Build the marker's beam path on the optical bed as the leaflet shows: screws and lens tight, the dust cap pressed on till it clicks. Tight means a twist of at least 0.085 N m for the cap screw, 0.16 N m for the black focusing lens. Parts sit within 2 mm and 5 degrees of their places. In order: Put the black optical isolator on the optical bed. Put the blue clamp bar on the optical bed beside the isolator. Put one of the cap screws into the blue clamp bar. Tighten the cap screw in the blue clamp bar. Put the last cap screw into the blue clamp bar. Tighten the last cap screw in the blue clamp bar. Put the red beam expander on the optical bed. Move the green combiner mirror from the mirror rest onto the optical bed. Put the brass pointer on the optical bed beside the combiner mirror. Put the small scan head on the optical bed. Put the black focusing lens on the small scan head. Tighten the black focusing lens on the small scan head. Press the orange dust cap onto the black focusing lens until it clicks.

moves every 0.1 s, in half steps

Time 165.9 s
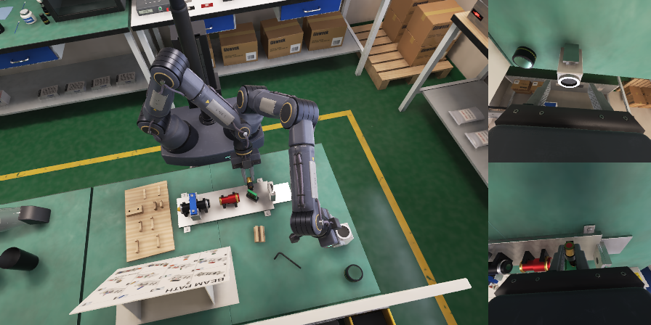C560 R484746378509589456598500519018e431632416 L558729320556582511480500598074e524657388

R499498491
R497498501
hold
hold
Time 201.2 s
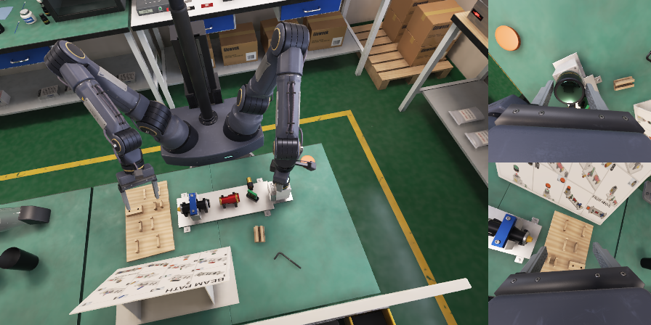C560 R392717345500584445421466449090e348633432 L515730368500600500477500403063e520628433

L499498502500394500500
L499498502500392500500
L499500502500394500500
L501500503498394499500
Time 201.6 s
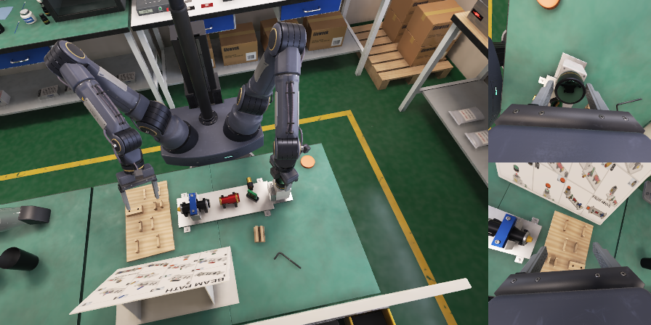C560 R392717345500584445421466449090e348633432 L515730368500600500555500416063e518627432

L501498503500394500500
L499498502500398500460
L499498502501424498460
L499500502500454500460
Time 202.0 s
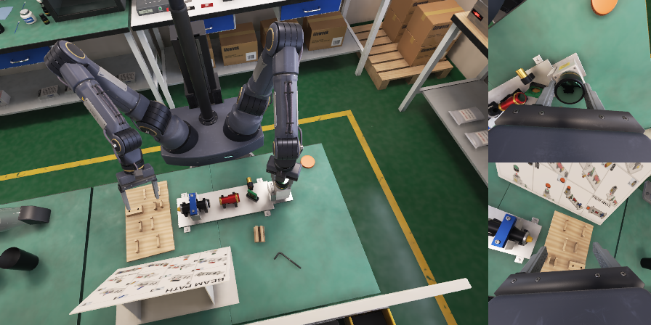C560 R392717345500584445421466449090e348633432 L515730368500600500594500466053e515627432

L499500502500468500460
L497500501500470500490
L497500503500470500490e491496497
L497500503500470500490e465490492
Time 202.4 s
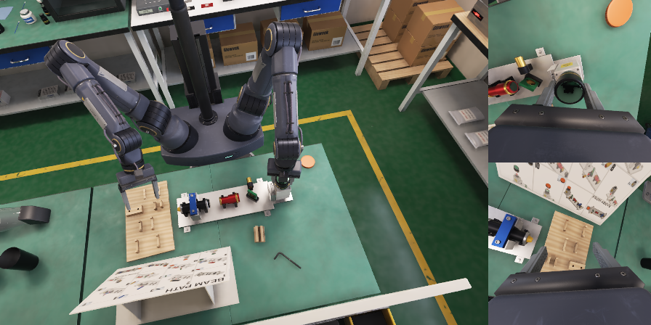C560 R392717345500584445421466449090e348633432 L515730368500600500599500490053e514626432

L497500503500472500500e445488488
L497500501500482500500
L497500501500500500500e482498496
L497500503500540500500
